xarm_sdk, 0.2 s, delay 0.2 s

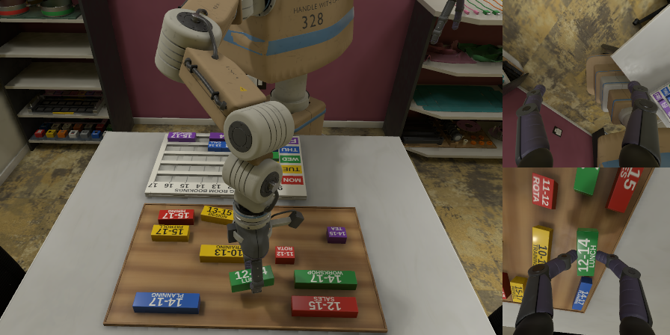R 376 -587 70, 1 -1 -100, 82 -58 1, 24, tips 0 -20 146, 0 20 146. L 338 240 292, 0 0 -100, 0 -100 0, 126, tips 0 75 146, 0 -74 147. Base. Camera 660 -900 661, -53 57 -63, 73 68 0
right.set_servo_cartesian([375.7, -587.2, 69.6, 179.2, 0.2, 54.9])
right.set_gripper_position(162)
right.move_thumb(0.0, -20.2, 145.5)
right.move_index(0.0, 20.4, 146.1)
left.set_servo_cartesian([338.3, 240.2, 292.0, -180.0, 0.2, 0.0])
left.set_gripper_position(850)
left.move_thumb(0.0, 74.6, 146.0)
left.move_index(0.0, -74.1, 146.5)
base.move(0.0, 0.0, 0.0)

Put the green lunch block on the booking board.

right.set_servo_cartesian([344.1, -503.4, 73.9, 177.4, -0.1, 92.8])
right.set_gripper_position(60)
right.move_thumb(0.0, -3.3, 138.7)
right.move_index(0.0, -4.2, 135.5)
left.set_servo_cartesian([338.5, 240.3, 291.9, -179.9, 0.2, 0.0])
